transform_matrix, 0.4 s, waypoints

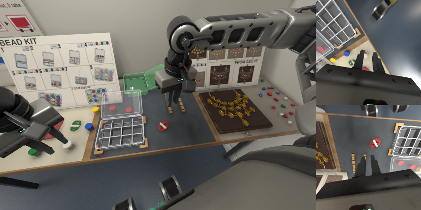R 352 -189 130, 1 1 -100, -3 100 1, 16. L 335 168 127, 0 0 -100, -49 87 0, 24. Base. Head -23 49. Camera 112 -31 429, 61 -26 -75, -39 -92 0
right matrix: -1.000 -0.027 0.006 0.352 -0.027 1.000 0.006 -0.189 -0.007 0.006 -1.000 0.130; gripper: 0.016
left matrix: -0.870 -0.494 0.002 0.335 -0.494 0.870 0.002 0.168 -0.003 0.000 -1.000 0.127; gripper: 0.024
base: 0.000 0.000 0.000
head: -0.404 0.849

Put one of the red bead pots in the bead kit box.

right matrix: -0.979 -0.203 -0.004 0.350 -0.203 0.979 -0.003 -0.278 0.004 -0.002 -1.000 0.172
left matrix: -0.556 -0.831 0.003 0.326 -0.831 0.556 -0.001 0.094 -0.001 -0.003 -1.000 0.099
